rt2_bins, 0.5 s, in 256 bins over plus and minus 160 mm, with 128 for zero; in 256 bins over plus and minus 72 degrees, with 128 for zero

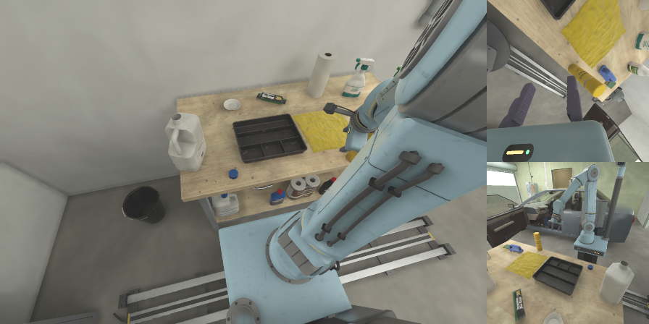R 328 -239 246, 40 -16 -90, 79 -43 43, 54. Base. Camera 9 168 679, 54 -13 -83, -23 -97 0

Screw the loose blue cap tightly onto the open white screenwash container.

0 137 210 112 114 154 216 65 128 128 128
